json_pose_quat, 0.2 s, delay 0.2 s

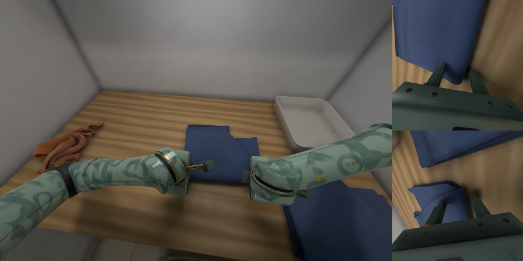R 414 -152 809, 42 -13 -90, -91 -2 -42, 58. L 407 61 808, 42 -14 -90, -91 -2 -42, 55. Base. Head 7 47. Camera 194 9 1259, 67 8 -74, 12 -99 0
{"right": {"position": [0.414, -0.152, 0.809], "rotation": [0.107, -0.686, 0.692, -0.198], "gripper": 0.058}, "left": {"position": [0.407, 0.061, 0.808], "rotation": [0.101, -0.686, 0.691, -0.203], "gripper": 0.055}, "base": [0.000, 0.000, 0.000], "head": [0.120, 0.828]}

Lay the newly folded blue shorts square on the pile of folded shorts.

{"right": {"position": [0.419, -0.152, 0.805], "rotation": [0.110, -0.685, 0.692, -0.202], "gripper": 0.044}, "left": {"position": [0.412, 0.061, 0.805], "rotation": [0.100, -0.686, 0.690, -0.207], "gripper": 0.044}}
